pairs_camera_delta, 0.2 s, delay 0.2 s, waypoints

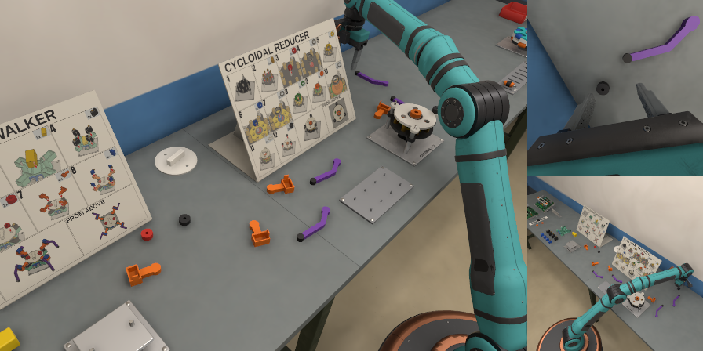R 278 -394 1440, -8 72 69, 66 55 -51, 71. Base. Camera 741, 7 -72 -69

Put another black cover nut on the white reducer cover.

position x=-2 y=+22 z=+21 rotation rx=+0.1 ry=+0.0 rz=+0.0 grip=+12 | base forward=+0 left=+0 turn_left=+0.0
